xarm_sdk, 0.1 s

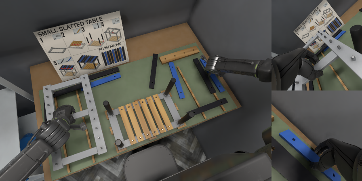R 467 -501 30, 0 1 -100, 2 -100 -1, 25, tips 13 20 105, 20 57 105, 5 57 105, -9 34 54, -18 33 49. L 441 286 196, 0 0 -100, -100 1 0, 19, tips 12 -23 104, 20 -55 106, 6 -55 105, -8 -35 47, -18 -35 43. Base. Camera 212 102 847, 35 -15 -92, -35 -94 2
right.set_servo_cartesian([467.4, -500.7, 30.1, -179.7, 0.2, 1.3])
right.set_gripper_position(263)
right.move_thumb(12.6, 19.5, 104.6)
right.move_index(20.0, 57.2, 105.0)
right.move_middle(5.1, 57.0, 105.0)
right.move_ring(-8.6, 34.2, 53.8)
right.move_little(-17.8, 33.3, 48.9)
left.set_servo_cartesian([441.4, 285.9, 195.6, -179.8, -0.2, -90.7])
left.set_gripper_position(199)
left.move_thumb(12.4, -23.3, 104.4)
left.move_index(20.4, -54.6, 105.5)
left.move_middle(5.8, -55.0, 104.9)
left.move_ring(-8.2, -35.1, 47.2)
left.move_little(-18.3, -34.8, 42.9)
base.move(0.0, 0.0, 0.0)

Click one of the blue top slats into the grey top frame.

right.set_servo_cartesian([467.1, -501.2, 29.1, -179.8, 0.3, 1.9])
right.set_gripper_position(96)
right.move_thumb(16.7, 54.5, 89.0)
right.move_index(18.3, 40.6, 99.3)
right.move_middle(4.4, 40.5, 97.4)
right.move_ring(-8.6, 34.2, 52.0)
right.move_little(-17.8, 33.3, 46.8)
left.set_servo_cartesian([432.5, 252.4, 258.9, -179.8, -0.2, -100.2])
left.set_gripper_position(41)
left.move_thumb(16.7, -56.1, 88.5)
left.move_index(17.2, -34.9, 97.7)
left.move_middle(4.5, -38.2, 97.0)
left.move_ring(-8.2, -35.0, 47.0)
left.move_little(-18.2, -35.5, 43.0)
base.move(-0.1, 0.0, 0.0)
